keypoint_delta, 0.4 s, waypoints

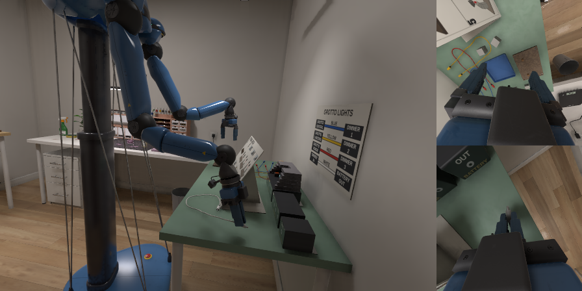R 101 368 592, 31 94 -17, -49 0 -87, 10. L 86 198 1287, 6 100 0, -73 4 68, 94. Base. Camera 422, 2 20 98, 100 -8 0

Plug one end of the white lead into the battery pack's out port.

R550509484499500521523500534 L500501500 B500500500
